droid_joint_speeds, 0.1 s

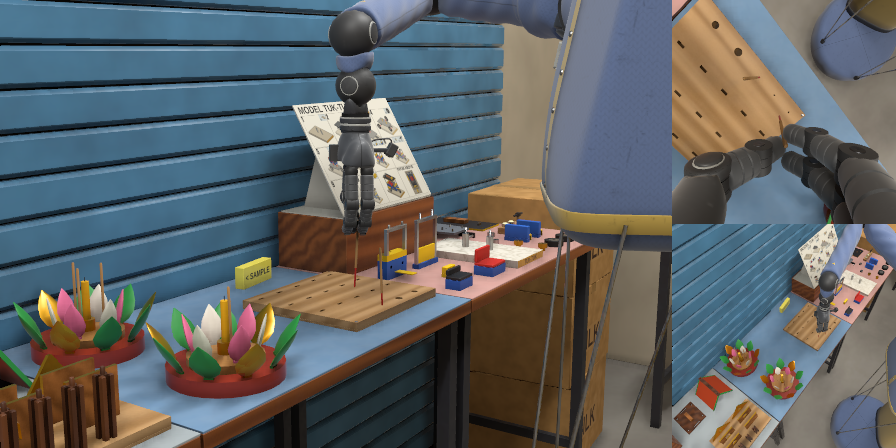R joints 106 58 -117 138 -74 -4 56, 510 -299 185, 2 2 -100, -36 93 1, 0, tips 0 -10 176, 15 8 179, -15 8 177. Torso joints 815. Base. Camera 275 1370 503, 16 -97 -19, -99 -16 -1

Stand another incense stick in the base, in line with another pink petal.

[0.12, -0.46, 0.19, -0.20, -0.01, 0.40, -0.24, 1.00, 0.000, 0.000, 0.000, 0.000, 0.000, 0.000, 0.000, 0.000, 0.000, 0.005, 0.000, 0.000, 0.00]
